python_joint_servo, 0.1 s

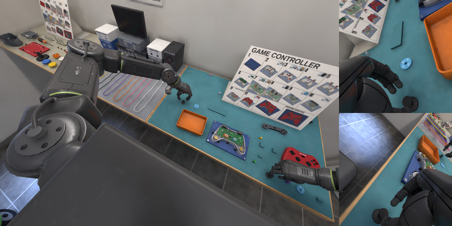R joints 94 88 -123 110 122 -53 -88, 342 -338 41, 0 0 -100, 1 100 0, 10, tips 13 23 105, 13 55 106, 5 37 63, -9 34 55, -18 33 50. L joints 85 51 -111 98 96 -30 -20, 517 161 42, 0 0 -100, -50 87 0, 29, tips 13 -18 104, 20 -60 105, 5 -60 106, -9 -34 56, -17 -33 50. Torso joints 760. Base. Head 29 59. Camera 113 32 565, 45 25 -85, 48 -88 0
right.servo_j([1.643, 1.534, -2.152, 1.924, 2.125, -0.932, -1.538])
right.gripper.move(0.010)
right.move_thumb(0.013, 0.023, 0.105)
right.move_index(0.013, 0.055, 0.106)
right.move_middle(0.005, 0.037, 0.063)
right.move_ring(-0.009, 0.034, 0.055)
right.move_little(-0.018, 0.033, 0.050)
left.servo_j([1.486, 0.892, -1.940, 1.712, 1.676, -0.522, -0.353])
left.gripper.move(0.029)
left.move_thumb(0.013, -0.018, 0.104)
left.move_index(0.020, -0.060, 0.105)
left.move_middle(0.005, -0.060, 0.106)
left.move_ring(-0.009, -0.034, 0.056)
left.move_little(-0.017, -0.033, 0.050)
torso.move(0.760)
base.move(0.000, 0.000, 0.000)
head.move(0.502, 1.024)

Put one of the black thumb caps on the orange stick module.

right.gripper.move(0.012)
right.move_thumb(0.013, 0.022, 0.105)
right.move_index(0.013, 0.057, 0.106)
right.move_middle(0.005, 0.036, 0.062)
right.move_ring(-0.009, 0.034, 0.056)
left.move_thumb(0.013, -0.017, 0.105)
